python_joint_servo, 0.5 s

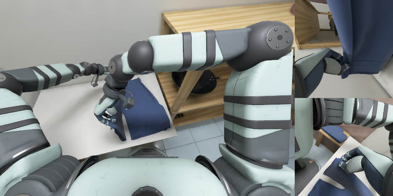R joints 126 6 86 106 33 -42 -55, 245 129 278, -29 -16 -94, -24 97 -9, 0, tips 15 37 102, 18 50 106, 5 49 105, -11 44 103. L joints 118 43 32 85 -6 -18 -122, 638 223 140, 61 -1 -79, -13 99 -11, 0, tips 14 -37 102, 17 -51 106, 2 -48 105, -11 -42 102. Torso joints 647. Base. Head 0 57. Camera 124 2 627, 54 0 -84, 0 -100 0
right.servo_j([2.206, 0.100, 1.496, 1.857, 0.579, -0.740, -0.964])
right.gripper.move(0.000)
right.move_thumb(0.015, 0.037, 0.102)
right.move_index(0.018, 0.050, 0.106)
right.move_middle(0.005, 0.049, 0.105)
right.move_ring(-0.011, 0.044, 0.103)
left.servo_j([2.054, 0.753, 0.565, 1.492, -0.105, -0.319, -2.121])
left.gripper.move(0.000)
left.move_thumb(0.014, -0.037, 0.102)
left.move_index(0.017, -0.051, 0.106)
left.move_middle(0.002, -0.048, 0.105)
left.move_ring(-0.011, -0.042, 0.102)
torso.move(0.647)
base.move(0.000, 0.000, 0.000)
head.move(-0.001, 1.000)

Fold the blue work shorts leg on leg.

right.servo_j([2.207, 0.100, 1.497, 1.857, 0.579, -0.741, -0.963])
right.move_thumb(0.019, 0.070, 0.079)
right.move_index(0.016, 0.024, 0.092)
right.move_middle(0.004, 0.037, 0.099)
right.move_ring(-0.010, 0.043, 0.102)
left.servo_j([2.054, 0.753, 0.565, 1.492, -0.106, -0.318, -2.122])
left.move_thumb(0.020, -0.071, 0.078)
left.move_index(0.016, -0.023, 0.092)
left.move_middle(0.004, -0.036, 0.098)
left.move_ring(-0.011, -0.043, 0.102)
head.move(0.002, 1.000)
